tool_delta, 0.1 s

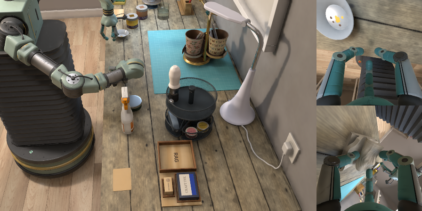R -202 1019 1323, -42 59 69, -31 -81 50, 52, tips 0 -34 147, 30 17 146, -30 17 147. L -272 1009 1629, 0 100 0, 73 0 -69, 30, tips 0 23 147, 20 -12 147, -21 -12 147. Base. Camera 1065, 0 69 72, 100 0 0

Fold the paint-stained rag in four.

R500506492500500500501t500500500i501501500m499500500 L500500500500500500499i500500500m500500500 B500500500
